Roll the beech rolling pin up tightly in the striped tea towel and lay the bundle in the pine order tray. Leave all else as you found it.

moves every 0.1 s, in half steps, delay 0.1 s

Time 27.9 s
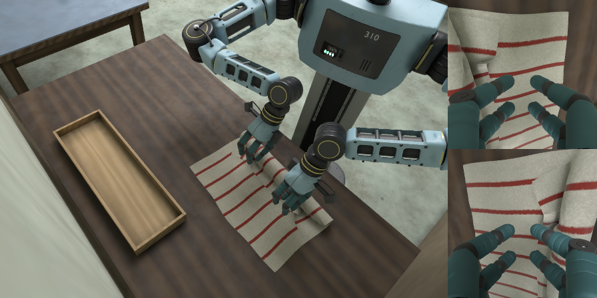C554 R529685383465590476573543553014t519485631i519515631m481515631r481486631e491639444 L549685345466590474427457448014t519515631i519485631m481484631r481513631e640612342

R560502528465500546500t500505500i500495500m500494500r500506500e548468415 L530502536469502548500t500495500i500505500m500505500r500494500
R549500523472500536500t500505500i500495500m500494500r500506500e549474425 L524500530473502538500t500495500i500505500m500505500r500494500
R535500518480500527500t500505500i500495500m500494500r500506500e542482443 L517500521480500529500t500495500i500505500m500505500r500495500
Rt500505500i500495500m500495500e526490468 L507498514489500517500t500495500i500505500m500505500
R508500507t500504500i500495500 Lt500496500i500505500m500505500
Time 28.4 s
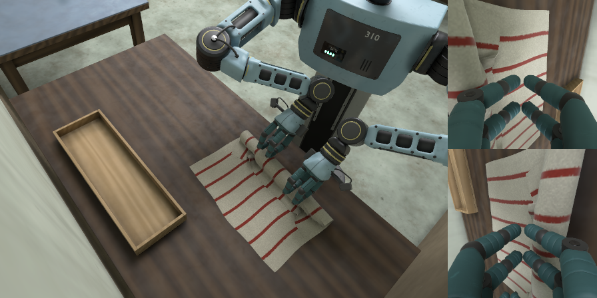C554 R539685388441569458556572540000t519493631i519509631m481508632r481493632e500634430 L554686351442570458443428459000t519507631i519491631m481491631r481506632e648619341

Rt500504498i500495498m500493497r500507497 Lt500496498i500505498m500505498r500494497
R500500502500500500500t500513493i500482490m500480489r500520489 L500500502t500487493i500519490m500519490r500480489
Rt500507497i500490496m500488495r500511495 Lt500492496i500512494m500511495r500488494
Rt500504499i500495498m500493497r500507497 Lt500496499i500506498m500505498r500494498
R502510504t500503499i500496498m500494497r500506497e502500498 L502500502t500498499i500505498m500504498r500495498
R506530506t500503499r500506497e511494489 L504504504i500505498
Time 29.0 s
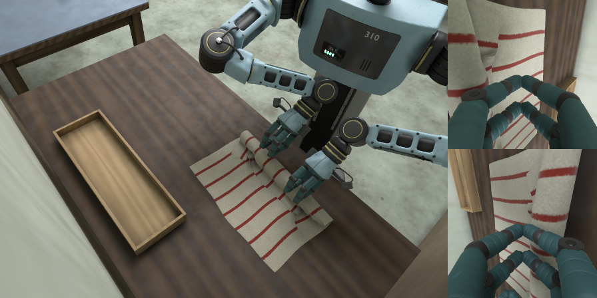C554 R540685388440568458555573540000t519495631i519507631m481506632r481494632e500634429 L554686351440568458445427460000t519505631i519493631m481493631r481505631e649619341

R498538502500502500500t500502498m500494497r500505497e509484487 L504506506r500495497
R481528489e501468492 Li500505497
R464514476t500507496i500490495m500488494r500514493e492454499 L502500504500502500500
R452508469t500519489i500477485m500476484r500531481e486444505
R448506465t500529482i500467474m500466472r500542467e481448511 L502500502t500498499i500504498m500504498
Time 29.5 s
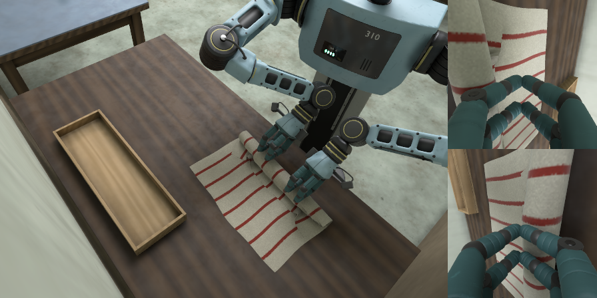C554 R537690386440568458555574539000t519492631i519503629m481502629r481491632e500627428 L554686352440568458445427460000t519506631i519493631m481493631r481505631e649620341

R448506467t500529481i500467473m500466471r500543465e483464515 L509500509
R448504467t500529481i500466473m500466472r500543465 L509508509r500496498
R448504467 L502524502
R454496469 L485532489
R462480475 L469524478
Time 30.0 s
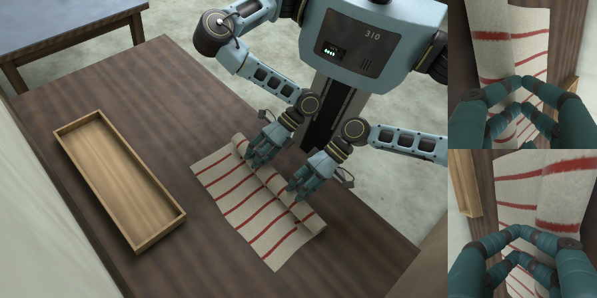C554 R527690379440568458556573539000t519494631i519503629m481500628r481492632e496621432 L555688353440568458445427461000t519506631i519493631m481493630r481506631e649622341

R477472486i500466472 L458514473t500487493i500517490m500516491r500478488
R498476500 L454510469t500476486i500528480m500527481r500463475
R513486511 L450510469t500471480i500534471m500533473r500457465e458498501
R521496515 L450510467t500471481i500533473r500458466
R515508511t500527482i500466472r500542466 L450508467m500532474
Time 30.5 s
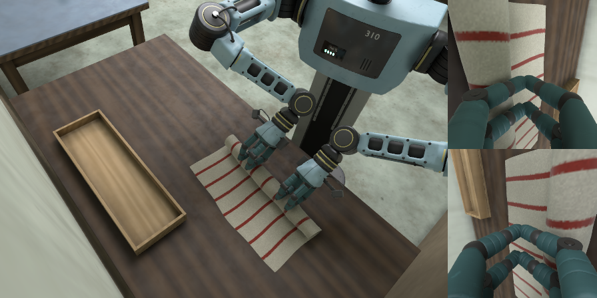C554 R525686377440568458556573539000t519494630i519503629m481500629r481492632e495619433 L546690346440568458444427461000t519507631i519498628m481499628r481507632e642621341

R502526502t500522486i500472479m500473479r500536474 L450506467i500533473
R487532491t500516491i500480487m500481487r500528483 L456496469r500457465
R469524480t500510495i500489493m500490493r500519490 L464480476i500534473
R458510473t500504498i500498498m500498498r500511495 L481472489
R452504469t500514493i500485491m500485491r500525486e487490515 L498474502i500534472
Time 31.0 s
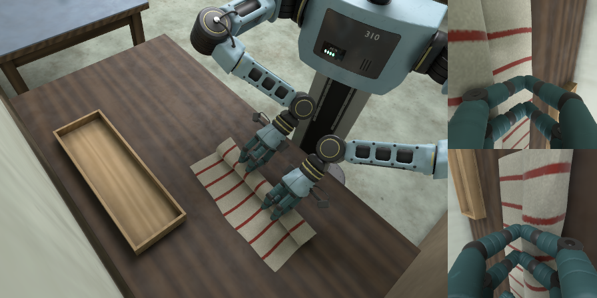C554 R523690376440568458556573539000t519493631i519504629m481500628r481491632e495621433 L537689340440569459444427460000t519506630i519497629m481499628r481507632e637620342

R450504467t500524486i500471479m500473480r500538473e487488513 L513486511e506490500
R450504467t500528481i500466472m500468473r500543465e491490511 L521494515
R448504467t500527482i500465472m500469474 L515508513r500460466
R448502467m500470475r500544465 L504526504t500478486i500528479m500525481r500466473
R454494471i500466473 L487534491t500484491i500520487m500517489r500474482
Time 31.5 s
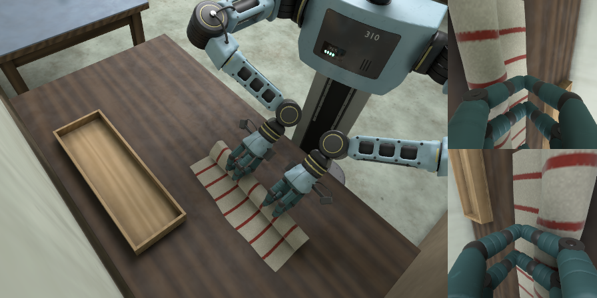C554 R513690369440568458556573539000t519495630i519504629m481498626r481491632e493618436 L540687342440568458444427461000t519506630i519497629m481499628r481507632e638620341

R463478478t500527482i500465473m500469476 L469524478t500490495i500511493m500508495r500483490
R479472489m500469475 L458510471t500489495i500512493m500510494r500480489
R498476502 L454508469t500478487i500524483m500523484r500465476
R513488511 L450508467t500471481i500532473m500531475r500458465e459502507
R521496515i500465472r500545464e504496494 L450508467r500458465e457502509
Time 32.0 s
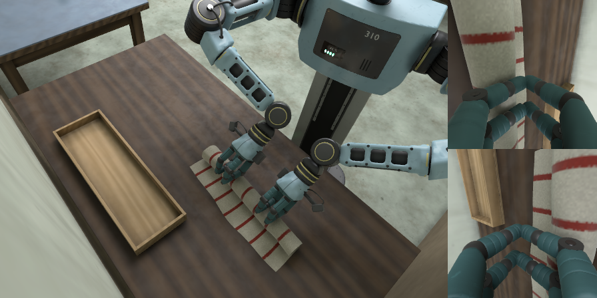C554 R508686366440568458556573539000t519495630i519504629m481498627r481491633e492617438 L533690337440568458444427461000t519508631i519498628m481499627r481507632e632621342

R515508511 L450506467i500532474m500530476r500458465e455500511
R504524502t499522486i500471479m500475481r500538472 L450506467
R487532491t499516491i500479487m500483488r500530481 L456496471t500471481r500457465
R469524480t500510495i500488493m500491494r500520488 L465480478t500470481i500533474m500530477
R458510471t500511495i500487493m500490494r500522488 L481472489
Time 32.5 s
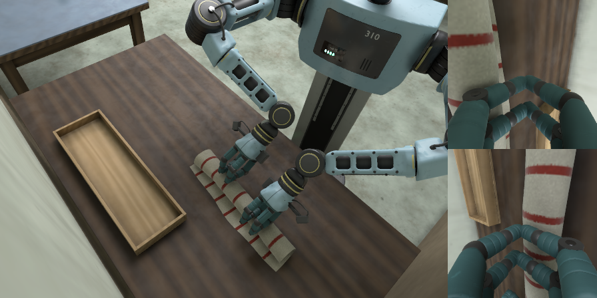C554 R509690366440568458556573539000t518494630i519504629m481499627r481491633e492618436 L523690330441569459443428460000t519507631i519498628m481500626r481507632e624620345

R452502469t500521487i500473481m500477483r500536474 L498474500
R452502467t500527482i500465472m500470475r500544464 L513484511m500531476
R450502467r500544464 L521494515i500534472
R450502467 L515508511
R450502467t500527482r500544464 L504526502t500477486i500528479m500524482r500464473
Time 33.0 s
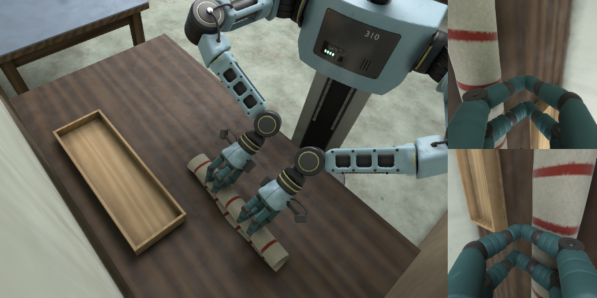C554 R499690359440568458556573539000t519495630i519504629m481497626r481491633e492618438 L523686330440568458444427461000t519506631i519497629m481500627r481507633e626619344

R454494469i500465472m500470476r500545464 L483534489t500483491i500520487m500517489r500472482
R460480473 L462524473t500489494i500511493m500508495r500481489
R477472486 L446512462t500488494i500512493m500509495r500479488e445508520
R498476502m500469475 L439508458t500477487i500524483m500522484r500465475
R513488511 L435508456t500470480i500531474m500530475r500457464
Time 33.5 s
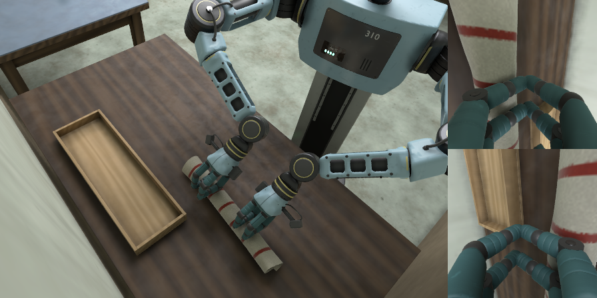C554 R491688354440569458556573539000t519495630i519504629m481498627r481491633e491617438 L519690327440568458444427461000t519508631i519499627m481499627r481508633e622622345

R515496511 L433508455t500470481i500532474m500530476
L444506464
Rt500525485i500468476m500473478r500541468 L465504478
Rt500519489i500475484m500480485r500534477 Lt500470481m500530477r500457465
R502500500t500513493i500484490m500488491r500525485
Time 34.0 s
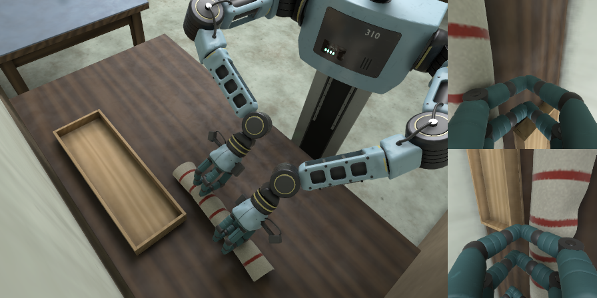C554 R493686355440568458556573539000t519495630i519504629m481498627r481491633e491616438 L507690318441569459443428460000t519507631i519499628m481500626r481507632e610624352

Rt500506497i500493496m500497497r500516492 Li500532474r500457464
Rt500501500i500501500m500504501r500507497 Lm500530476
Rt500500499m500504501r500506497
hold
R502498500t500501499i500499499 L500502502
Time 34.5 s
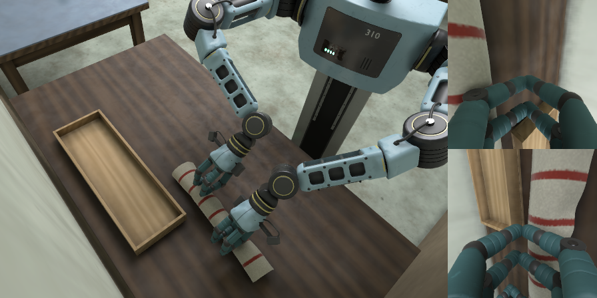C554 R493686355440568458556573539000t519493631i519507629m481503628r481492633e491616438 L506690318441569458443428461000t519507631i519499628m481500627r481507633e610624352

R506486496502500496500 L500486502
R517476489509500489500t500501500m500499500r500504498 L504466502500498502500t500471481i500532474m500530476r500457465
R536476474518502475500t500491502i500509502m500510502r500493501 L528450508502494500500t500480488i500522485m500520487r500468477
R555484460527504462500t500473502i500527503m500529503r500473502 L559442514504492496500t500500497i500499499m500497500r500493493
R567490450531504454500t500467502i500538502m500541502r500461501 L591448520509488493500t500514500i500481503m500479504r500513498
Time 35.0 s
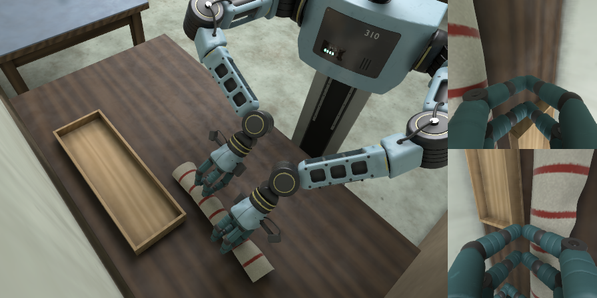C554 R496683353446576463562566543005t519489631i519510630m481509629r481490632e493615435 L508685319442569458444428459000t519507631i519498628m481500627r481507633e614619349

R569494450531504454500t500469499i500533500m500535500r500466499 L611456523513486489500t500516500i500479503m500477504r500516499
R559496460525502462500i500520499m500521499r500479498 L621464526515482487500e588452472
R544498473518502471500t500492499m500508499r500492498 L624466528515482485500r500509500e586450480
R525498486509500483500 L624466530515482485500
Ri500501500r500500499 L624466530515482485500
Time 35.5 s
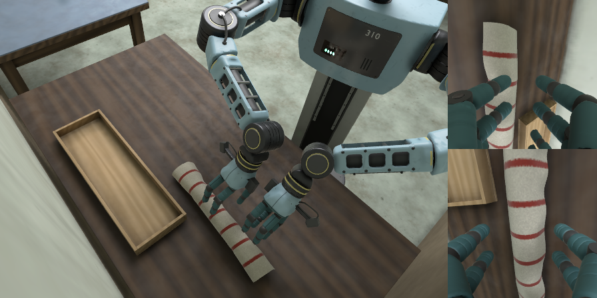C554 R509683344469593480578537551075t519454631i519545631m481546631r481454632e502617426 L531676323451577458444436447029t519523631i519478631m481478631r481523631e633609343

Rt500501500i500499500m500499500 L624466530515482485500
R500498502500500500500i500499500r500501499 L624466530515482485500
L624466528515482483500
L624466528515482483500
R500500502t500501499m500499500r500501500 L620468528515484485500e587482516
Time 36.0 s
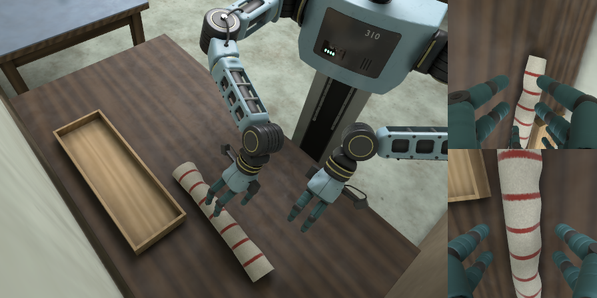C554 R509683343471594481579534552074t519455632i519545631m481545631r481455631e502617426 L557670329465585461446447434030t519524631i519477631m481477631r481523631e653604343

L612470527513484485500
L589476522511488489500t500499500
L565484516509490491500
L537490510
hold
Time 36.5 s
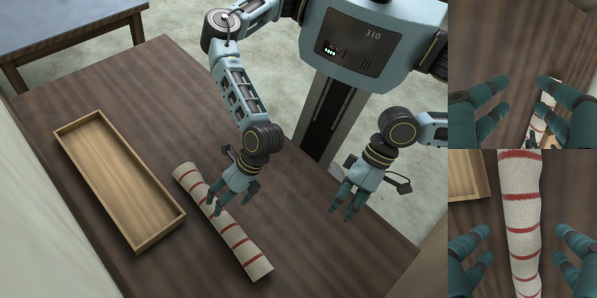C554 R509683343471594481578534552073t519456631i519545631m481545631r481456631e502617426 L577664333474590464449456426029t519523631i519477631m481477631r481523631e667603346

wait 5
R500498504 L500498504
hold
hold
hold
R494516500500492500500
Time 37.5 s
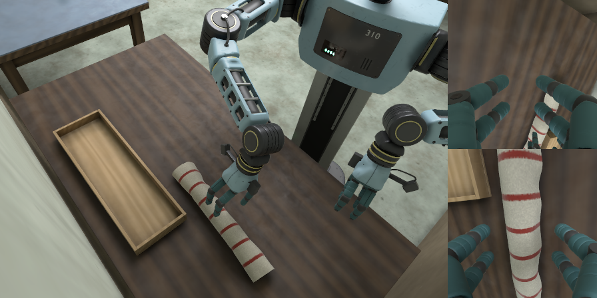C554 R509683344471594481578534552073t519456631i519545631m481545631r481456631e502617426 L578664333476591465449457425029t519523631i519477631m481477631r481523631e667602346

R488534495500486500500t500502500i500499500m500498500r500501500
R483554491500486500500t500505500i500493500m500493500r500507500
R481564489t500501500i500499500m500499500r500501500
R483560491i500499500m500499500
R486548493r500498500
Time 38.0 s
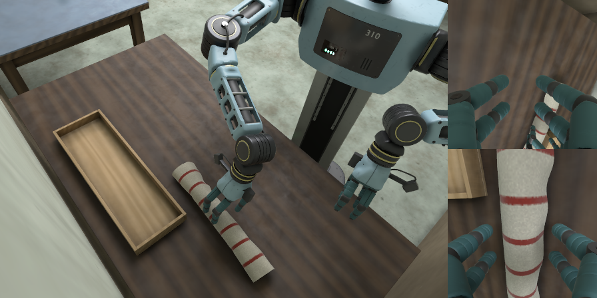C554 R506693341473594480575534557068t519458631i519542631m481542631r481458631e503623425 L578664333476591465449457425029t519523631i519477631m481477631r481523631e667602346

R492528497m500501500
R496514500
hold
Rt500507500i500494500m500494500r500506500
Rt500513500i500488500m500488500r500512500 L498500502
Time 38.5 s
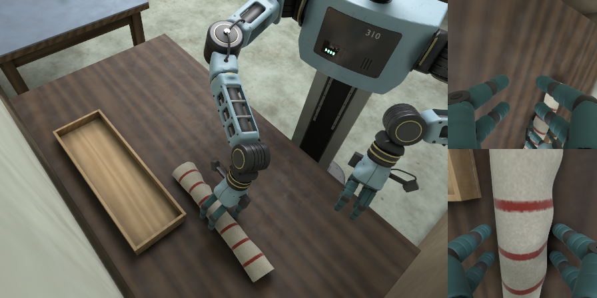C554 R505697341473594480575534557068t519458631i519542631m481542631r481458631e504625424 L578664333476590465449457425029t519523631i519477631m481477631r481523631e667602346

Rt500513500i500488500m500488500
Rt500512500i500488500m500488500r500512500
Rt500506500i500491499m500491499r500509499
Rt500518495i500474492m500474492r500526492
Rt500529490i500458482m500458482r500541482
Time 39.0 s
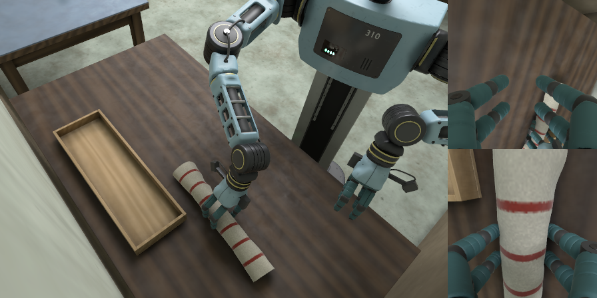C554 R505697340472594480575534557046t519469631i519532631m481531631r481469631e504625424 L578664333476591465449457425029t519523631i519477631m481477631r481523631e667602346

Rt500532487i500455478m500455478r500545478
Rt500531488
hold
hold
R502476504
R500450504
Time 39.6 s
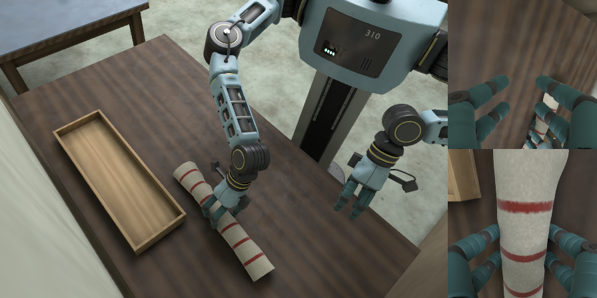C554 R505697341472594480575534557045t519470630i519531631m481531631r481470631e504625424 L578664333476591465449457425029t519523631i519477631m481477631r481523631e667602346

R492418505
R479400511
R446416523
R414448534500498500500
R387476543
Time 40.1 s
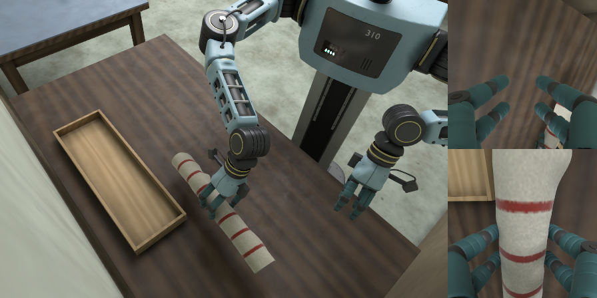C554 R500682342472594479574535557045t519470630i519531631m481531631r481470631e498617429 L578664333476591465449457425029t519523631i519477631m481477631r481523631e667602346

R377492548
R374496550500498500500e461500552
R374496550e467498548
R377496548500496500500
R377496548
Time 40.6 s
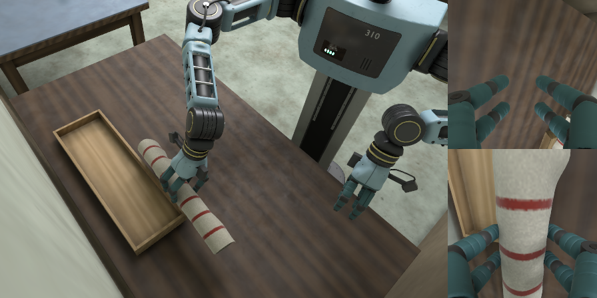C554 R474680352473594479574534559045t519470630i519531631m481531631r481470631e490617441 L578664333476591465449458425029t519523631i519477631m481477631r481523631e667602346

R377496548
R377496548500498502500
R377496548
R379494548500498502500
R383494546498498502500
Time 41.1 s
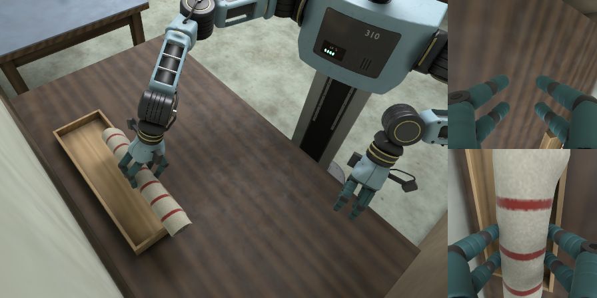C554 R448680362474594479572534560045t519470630i519531631m481531631r481470631e487619446 L578664333476591465449457425029t519523631i519477631m481477631r481523631e667602346

R391496543
R413496536500498502500
R438496526
R467496516
hold
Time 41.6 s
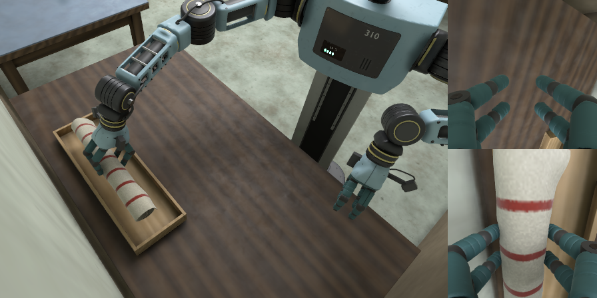C554 R429680369474594478572534561045t519470630i519531631m481531631r481470631e488621443 L578664333476591465449457425029t519523631i519477631m481477631r481523631e667602346

hold
hold
hold
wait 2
R508494501
hold
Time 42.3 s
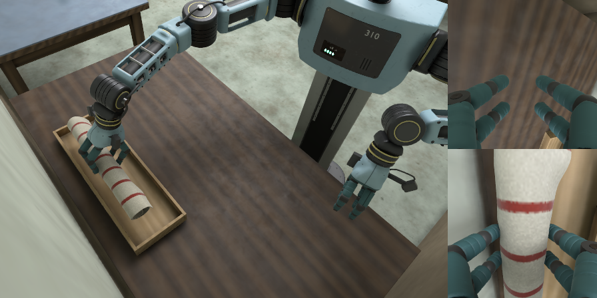C554 R427680369474594478571534561045t519470630i519531631m481531631r481470631e489621442 L578664333476591465449458425029t519523631i519477631m481477631r481523631e667602346

hold
hold
R504514504
R504532504
R506548504
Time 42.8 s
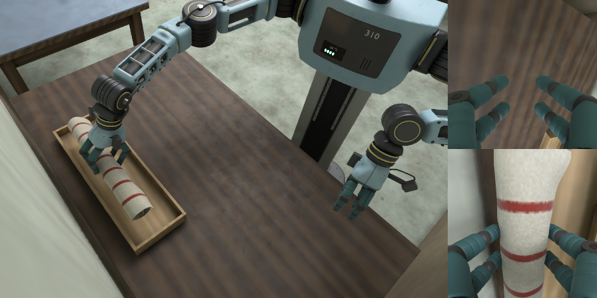C554 R427682369474594478571534561045t519470630i519531631m481531631r481470631e489622442 L578664333476591465449457425029t519523631i519477631m481477631r481523631e667602346

R506554504
R511546509
R515536513
R519528517
R519524519
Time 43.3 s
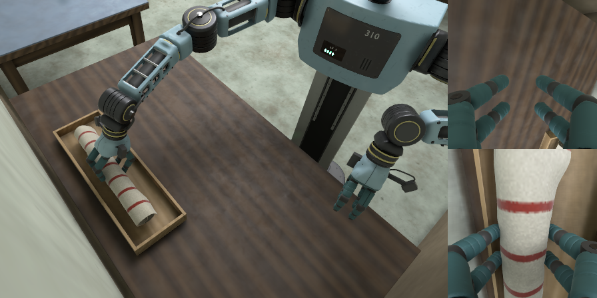C554 R429692371473594478571534561045t519470630i519531631m481531631r481470631e488626444 L578664333476591465449458425029t519523631i519477631m481477631r481523631e667602346

R517518515
R515514511i500455479m500456479r500543479
Rt500522493i500465487m500466487r500533487
R506502504t500505500i500488498m500489498r500510498
Rt500492501i500506500m500506500r500493500
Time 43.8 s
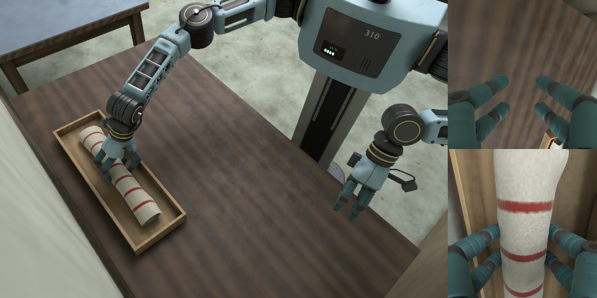C554 R431696372473594478571534561046t519470630i519532631m481531631r481469631e487627448 L578664333476591465449458425029t519523631i519477631m481477631r481523631e667602346

Rt500490501i500509500m500509500r500491500
Rt500490500i500510500m500510500r500490500
Rt500495500i500507500m500507500r500493500
Ri500502500m500502500r500498500
Rt500501500
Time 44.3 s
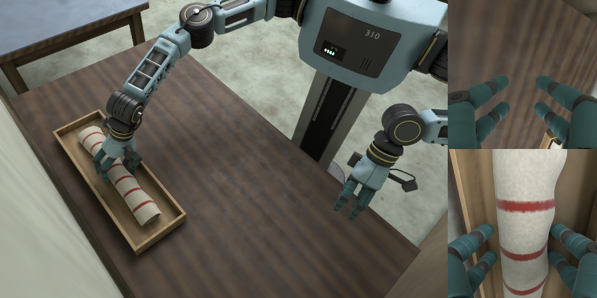C554 R431695372474594478571534561064t519460631i519540631m481540631r481460631e487627447 L578664333476591465449457425029t519523631i519477631m481477631r481523631e667602346

Ri500499500
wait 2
R507480509
R513460513
R521438519
R526424524
R536416534
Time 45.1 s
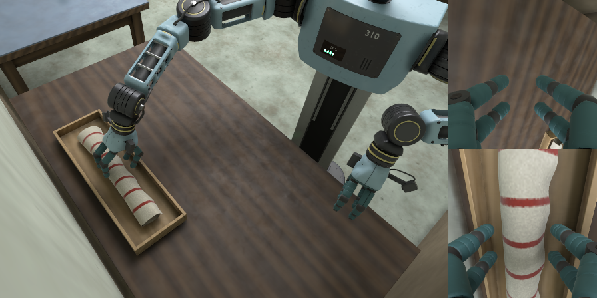C554 R434687375473594478571535561063t519461631i519540631m481540631r481460631e484622454 L578664333476591465449458425029t519523631i519477631m481477631r481523631e667602346

R547412543
R559414552e483458577
R564418558500500498500e489458581
R566424558e493468576
R563432554
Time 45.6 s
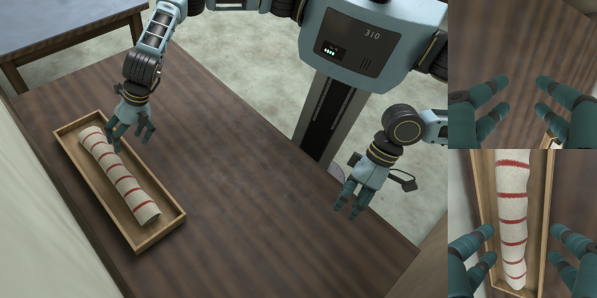C554 R443671384473594478571535561063t519461631i519540631m481540631r481460631e480615468 L578664333476591465449458425029t519523631i519477631m481477631r481523631e667602346

R549446543
R536460530
R521476517
hold
hold
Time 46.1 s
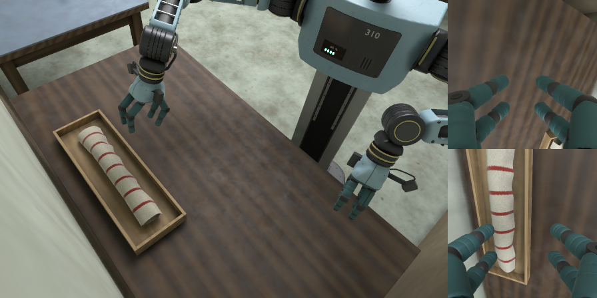C554 R452662391473594478571535561063t519461631i519540631m481540631r481460631e480612479 L578664333476591465449458425029t519523631i519477631m481477631r481523631e667602346

hold
hold
hold
R502500502
hold
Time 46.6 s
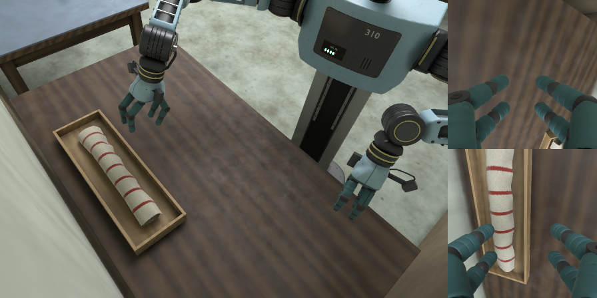C554 R452662391474594478571534561063t519461631i519540631m481540631r481460631e480612479 L578664333476591465449457425029t519523631i519477631m481477631r481523631e667602346

hold
hold
hold
hold
hold
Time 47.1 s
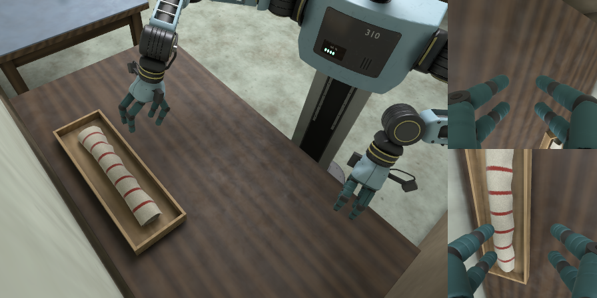C554 R452662391474594478571534561063t519461631i519540631m481540631r481460631e480612479 L578664333476591465449457425029t519523631i519477631m481477631r481523631e667602346

done
